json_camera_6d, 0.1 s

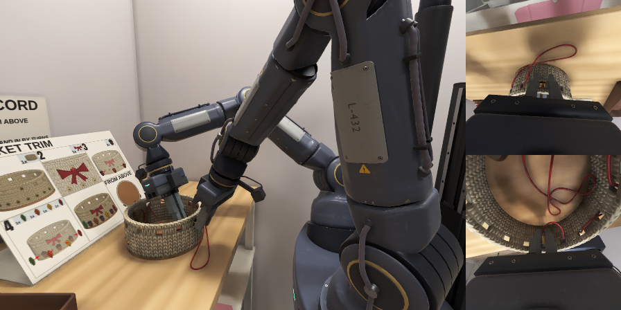R -138 161 599, 37 93 0, 46 -18 87, 7. L -73 165 567, -39 85 36, -45 17 -88, 19. Base. Camera 347, 1 -98 -20
{"right": {"position": [-0.138, 0.161, 0.599], "rotation": [-0.809, 0.324, 0.489, 0.456, -0.177, 0.872], "gripper": 0.007}, "left": {"position": [-0.073, 0.165, 0.567], "rotation": [0.806, 0.502, -0.313, -0.449, 0.173, -0.877], "gripper": 0.019}, "base": [0.000, 0.000, 0.000]}

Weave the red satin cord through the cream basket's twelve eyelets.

{"right": {"position": [-0.125, 0.162, 0.593], "rotation": [-0.809, 0.325, 0.489, 0.456, -0.177, 0.872], "gripper": 0.000}, "left": {"position": [-0.077, 0.166, 0.569], "rotation": [0.806, 0.503, -0.313, -0.449, 0.173, -0.877], "gripper": 0.019}, "base": [0.000, 0.000, 0.000]}
